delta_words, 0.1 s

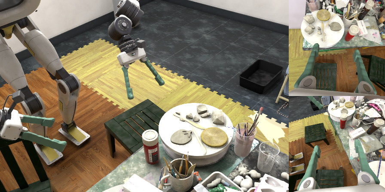R -332 627 622, 67 68 31, 49 -10 -86, 124. L -51 667 868, 34 77 -54, -85 0 -53, 124. Camera 861, -5 63 78, 100 9 0

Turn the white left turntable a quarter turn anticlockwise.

done
